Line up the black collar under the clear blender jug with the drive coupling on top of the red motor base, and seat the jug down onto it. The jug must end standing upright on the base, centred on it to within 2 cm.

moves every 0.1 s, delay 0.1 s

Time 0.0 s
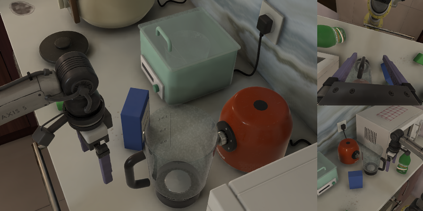C549 R469665356500600500444500583080e405620327

hold
R500500500501500499500
R501499500502501497500
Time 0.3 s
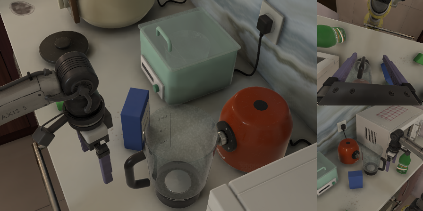C549 R470665356500600500444500583080e405620327

R503498500503501494500
R505497500505502491500
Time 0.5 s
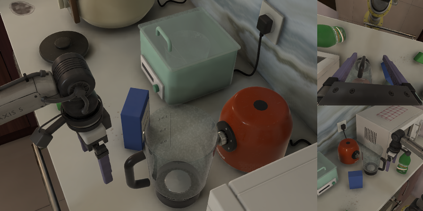C549 R470665356505600503445500583080e403621325

R507496500507503488500
R508495500508503486500
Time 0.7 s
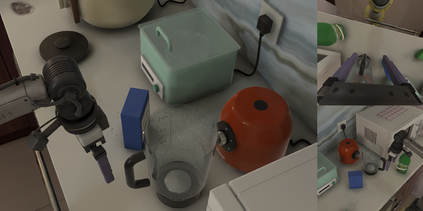C549 R472664356514599508447501585080e398621324

R508495501508503485500
R508495501509503485500
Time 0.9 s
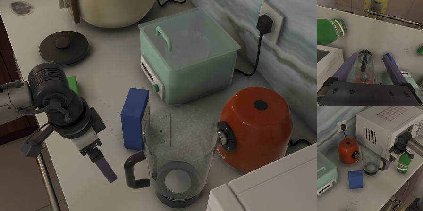C549 R473663356522597512448501585080e395622323

R508494500509503485500
R508493499509503484500
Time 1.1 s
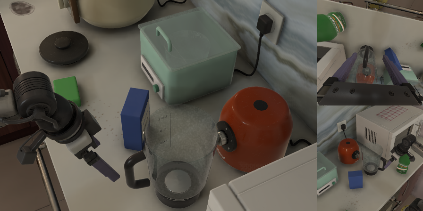C549 R475662356536591519451501587080e386624320

R508493499509504484500
R507493500509504485500
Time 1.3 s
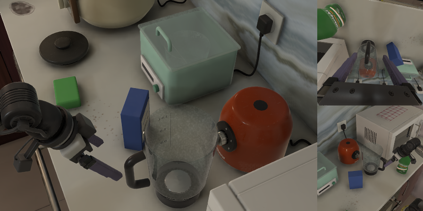C549 R476661356545587523453501588080e383625319

R507494500508503486500
R506494500507502487500
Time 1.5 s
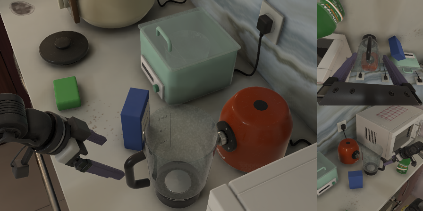C549 R478659356557578528456500590080e375628318

R505495499505502490500
R503497499503502494500
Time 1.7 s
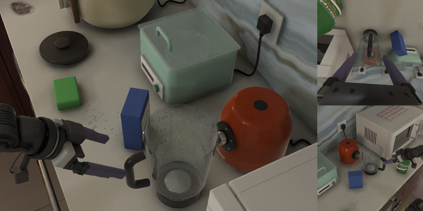C549 R479658356562573530457500590080e373629318

R501499500502501497500
hold
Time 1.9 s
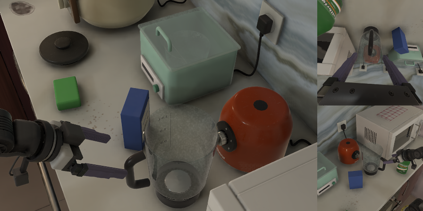C549 R480657356565570530458500591080e371630318

R500500500
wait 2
R501502501
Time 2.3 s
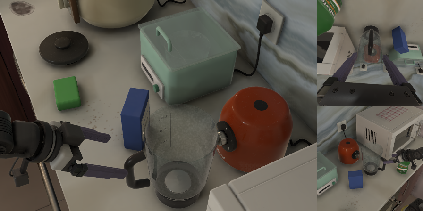C549 R480657356565569531458500591080e370630318

R504506502500500499500
R508514504
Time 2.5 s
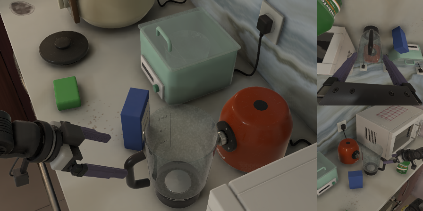C549 R480658356565569531458500591080e371630317

R512523506501500498500
R517530508
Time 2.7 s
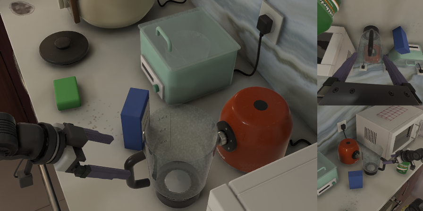C549 R482660357566569531458500591080e371630317

R519534509501500498500
R519534509501500498500
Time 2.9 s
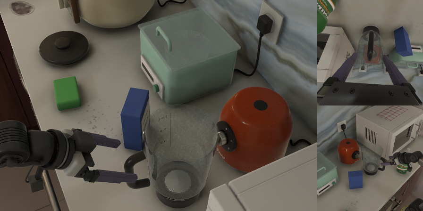C549 R485667359567567531458500591080e374629317

R518532509501500497500
R515527507
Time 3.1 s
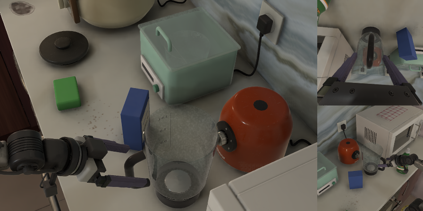C549 R489674361568566532458500591080e378628318

R512522505501500499500
R509515504501500499500
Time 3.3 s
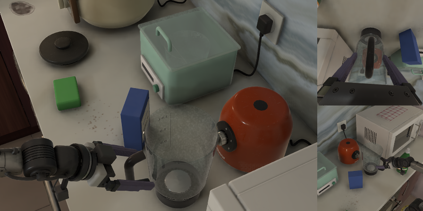C549 R493681362569565532458500591080e382627319

R506510503
R503505502
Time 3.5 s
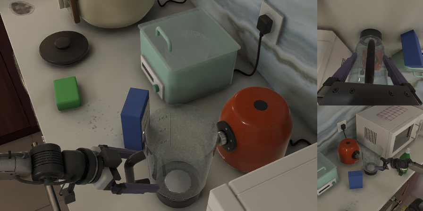C549 R495684363569564532458500591080e385626320

hold
hold
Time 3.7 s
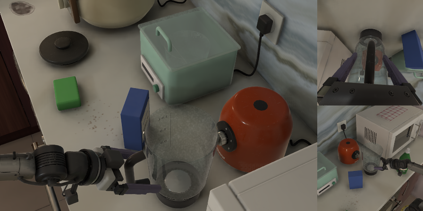C549 R496685364570564532458500591080e386626320

R499500500500500500460
R500500500500500500460
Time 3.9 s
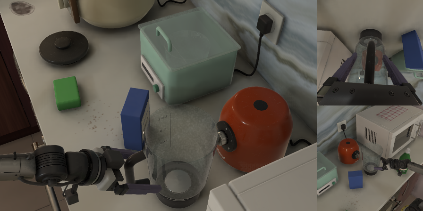C549 R496686364570564532458500591080e386626320

R500499500500500500460
R500499500500500500460
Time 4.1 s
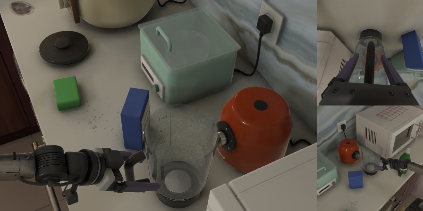C549 R496686364570564532458500591054e386626320

R500500500500500499460
R500500500500500500467
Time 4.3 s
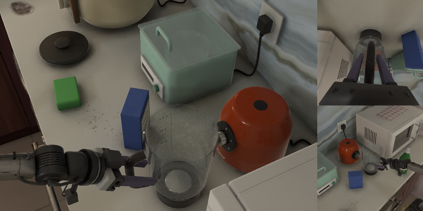C549 R496685364570564532458500591033e386626320

hold
hold
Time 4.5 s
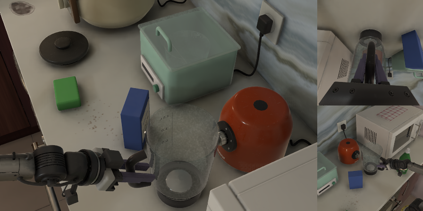C549 R496685364570564532458500591020e386626320

hold
R500497500
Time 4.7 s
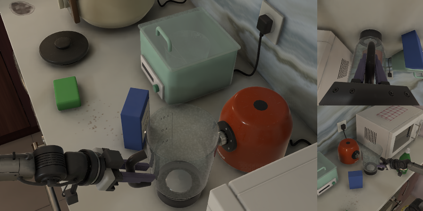C549 R496685364570564532458500591020e385626320

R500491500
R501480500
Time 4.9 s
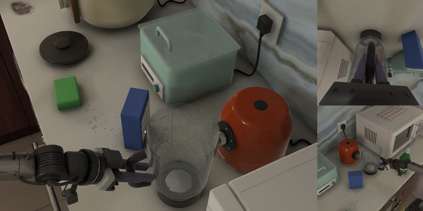C549 R496685364569565532458500591020e385626320

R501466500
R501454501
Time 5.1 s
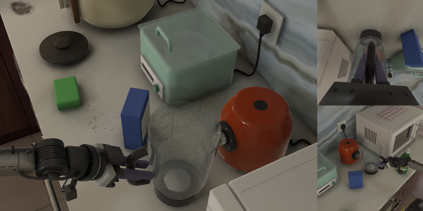C549 R496681363568566532458500591020e386626320

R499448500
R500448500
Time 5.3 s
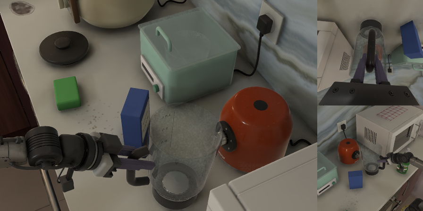C549 R496670364570564532458500591021e384626320

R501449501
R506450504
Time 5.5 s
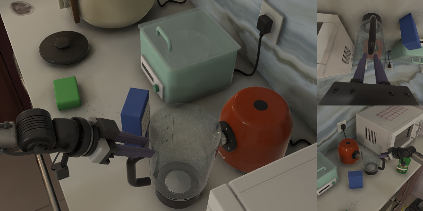C549 R496655364569564532458500591021e384625320

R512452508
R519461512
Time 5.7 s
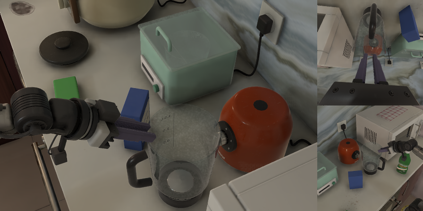C549 R498644365570564532458500591001e388623321

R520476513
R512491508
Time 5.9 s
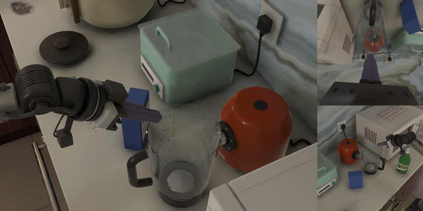C549 R502639367569564532458500591000e392622322

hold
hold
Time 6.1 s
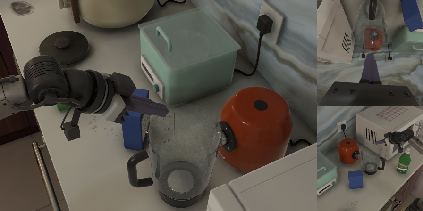C549 R504638369569564532458500591000e396622323

R499501500500500500540
R497504498500500501540
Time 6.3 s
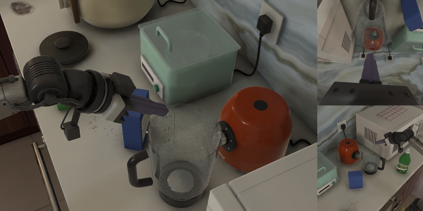C549 R503638369569564532458500591006e396622323

R493508496499500502540
R487516493498500503540
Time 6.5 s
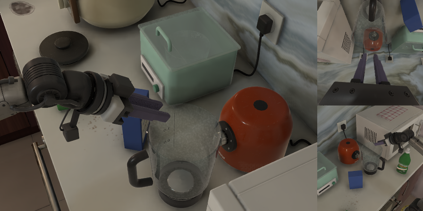C549 R503639368569565532458500591028e395622323

R481525490497501505540
R475532486497501507531
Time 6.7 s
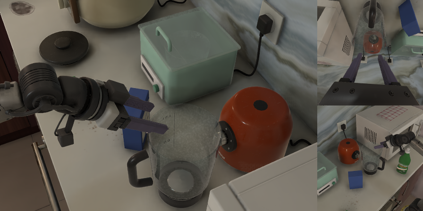C549 R498645366567568530458500591064e391623321

R471536485497501508500
R473533486497501507500
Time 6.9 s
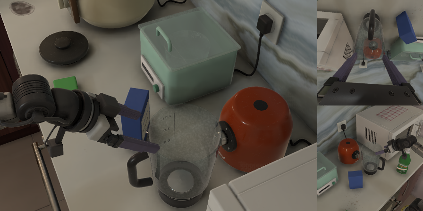C549 R493651363564571529459500591080e389623321

R477528488497501506500
R484520491498500505500
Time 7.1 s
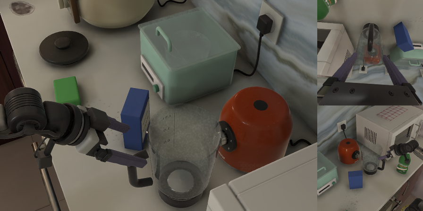C549 R488658360560575527459500591080e384625319

R490512494498500503500
hold
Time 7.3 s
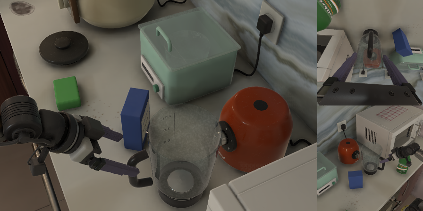C549 R485661359558577526459500591080e381626318

R499502500
R500500500
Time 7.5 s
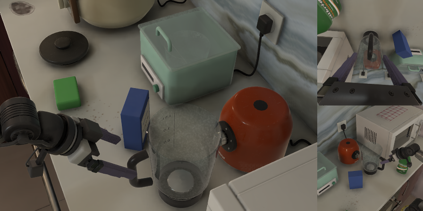C549 R484662358558578525460500591080e380626318

hold
hold
hold
